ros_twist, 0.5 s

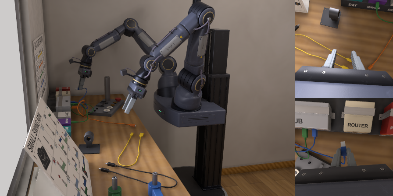R 596 -229 114, 25 4 -97, 16 -99 0, 14. L 418 337 142, 44 0 -90, 2 -100 0, 40. Base. Camera 646 1603 548, -24 -93 -27, -97 24 1

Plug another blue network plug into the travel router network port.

right_twist: {linear: {x: 0.035, y: -0.060, z: -0.098}, angular: {x: 0.00, y: 0.00, z: -0.28}}
right_gripper: {position: 0.008}
left_twist: {linear: {x: 0.000, y: 0.000, z: 0.000}, angular: {x: 0.00, y: 0.00, z: 0.00}}
left_gripper: {position: 0.040}
cmd_vel: {linear: {x: 0.000, y: 0.000}, angular: {z: 0.000}}
